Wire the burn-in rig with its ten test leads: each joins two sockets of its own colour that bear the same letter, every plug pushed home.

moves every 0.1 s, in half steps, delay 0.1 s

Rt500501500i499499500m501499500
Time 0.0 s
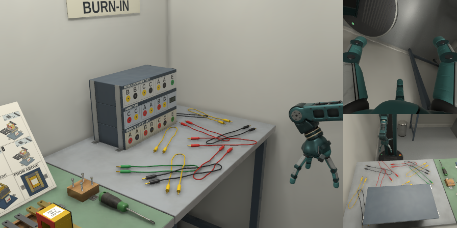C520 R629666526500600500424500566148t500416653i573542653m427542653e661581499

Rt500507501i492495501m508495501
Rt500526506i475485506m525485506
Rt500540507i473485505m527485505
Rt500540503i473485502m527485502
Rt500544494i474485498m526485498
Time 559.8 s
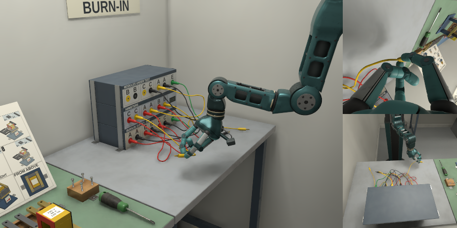C520 R514631506434568469438427470019t500529606i511506650m490506650e605583502

R516466546495532516500
R513466545497534517500
R510466546499534516500
R505466549500534513500
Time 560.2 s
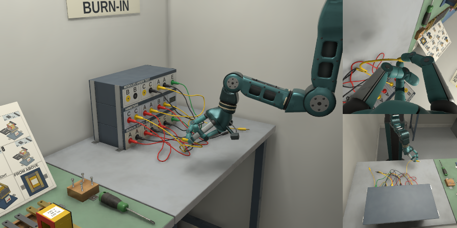C520 R517623516420558484443418488019t500530606i511506650m490506650e615584499

R499466552500536513500
R494468555502536513500
R489468559504536509500
R484464562507536505500
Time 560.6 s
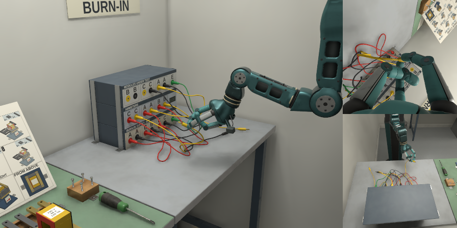C520 R517615528413549507451413502019t500530606i511506650m490506650e618583498

R474462564506534499500
R467462568504534496500
R460466572503532492500
R456470569503528487500
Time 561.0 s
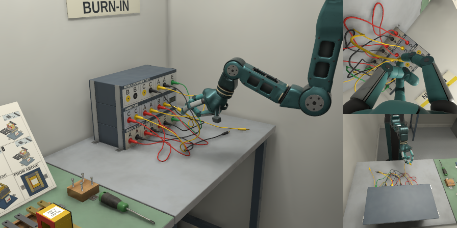C520 R512607543418548531453412511019t500530606i511506650m490506650e609583502

R451474567503526483500
R446480565501522479500
R440484564499520476500
R440486559495518471500
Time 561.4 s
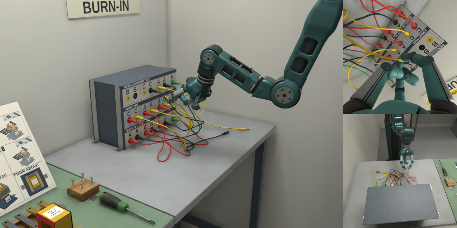C520 R502602559432556547446418520019t500530606i511506650m490506650e588579511

R445490547489514470500
R453492539485512470500
R456496533482510473500
R457498530481508476500
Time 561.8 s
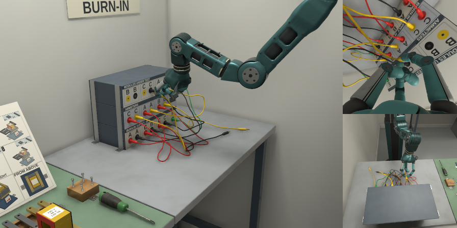C520 R490600570452573549432434532019t500529606i511506650m490506650e564565522

R471498521487504484500
R488498508
R500502500499500498500
hold
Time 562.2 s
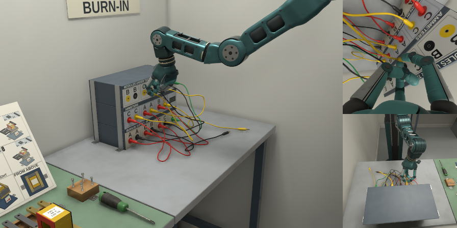C520 R484600574463582544426446540019t500530606i511506650m490506650e552551529

hold
R499500498
R496500500498500496500
R494500501497502495500
